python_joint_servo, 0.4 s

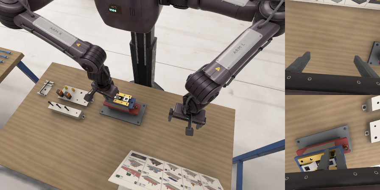R joints 97 11 -114 101 -66 2 10, 404 -4 149, 0 0 -100, -18 -98 0, 15. L joints 111 69 -129 108 -70 2 -53, 423 361 172, 0 0 -100, 1 -100 0, 110. Torso joints 871. Base. Camera 709 287 857, -46 -18 -87, -31 95 -3
right.servo_j([1.691, 0.194, -1.994, 1.766, -1.159, 0.033, 0.168])
right.gripper.move(0.015)
left.servo_j([1.945, 1.205, -2.245, 1.882, -1.223, 0.026, -0.927])
left.gripper.move(0.110)
torso.move(0.871)
base.move(0.000, 0.000, 0.000)

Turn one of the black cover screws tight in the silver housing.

right.servo_j([1.743, 0.162, -2.051, 1.771, -1.100, 0.074, -0.281])
right.gripper.move(0.000)
left.servo_j([1.944, 1.203, -2.244, 1.882, -1.222, 0.026, -0.926])
